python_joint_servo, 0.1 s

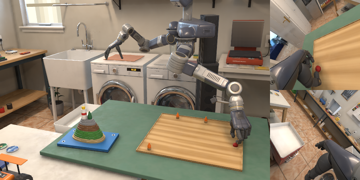R joints 39 75 -59 100 49 -98 43, 541 -174 242, 0 0 -100, 100 0 0, 96, tips 15 -12 123, 21 106 124, 4 106 125, -13 107 122, -28 104 102. L joints 75 84 111 73 -51 -54 -78, -53 738 31, 0 0 -100, 0 -100 0, 21, tips 17 -22 106, 17 -72 107, 7 -44 74, -10 -40 66, -22 -39 59. Torso joints 558. Base. Camera 403 1785 657, -1 -94 -33, -100 2 -3
right.servo_j([0.677, 1.310, -1.023, 1.745, 0.862, -1.704, 0.753])
right.gripper.move(0.096)
right.move_thumb(0.015, -0.012, 0.123)
right.move_index(0.021, 0.106, 0.124)
right.move_middle(0.004, 0.106, 0.125)
right.move_ring(-0.013, 0.107, 0.122)
right.move_little(-0.028, 0.104, 0.102)
left.servo_j([1.306, 1.472, 1.938, 1.267, -0.891, -0.947, -1.367])
left.gripper.move(0.021)
left.move_thumb(0.017, -0.022, 0.106)
left.move_index(0.017, -0.072, 0.107)
left.move_middle(0.007, -0.044, 0.074)
left.move_ring(-0.010, -0.040, 0.066)
left.move_little(-0.022, -0.039, 0.059)
torso.move(0.558)
base.move(0.000, 0.000, 0.000)

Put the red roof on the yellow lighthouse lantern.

right.servo_j([0.676, 1.311, -1.022, 1.747, 0.863, -1.705, 0.754])
left.servo_j([1.306, 1.470, 1.937, 1.264, -0.891, -0.945, -1.366])
left.move_thumb(0.017, -0.022, 0.107)
left.move_index(0.018, -0.072, 0.108)
left.move_middle(0.007, -0.043, 0.073)
left.move_ring(-0.010, -0.041, 0.066)
